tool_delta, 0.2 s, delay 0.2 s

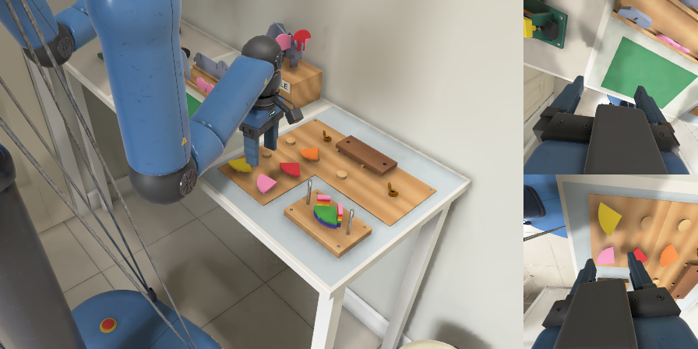R 8 626 815, 1 100 -1, 56 0 83, 59. L -309 569 1198, 0 100 0, 81 0 -59, 94. Base. Camera 709, 1 65 76, 100 -1 0

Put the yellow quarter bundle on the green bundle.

R559511534499501490500 L500500500 B500500500
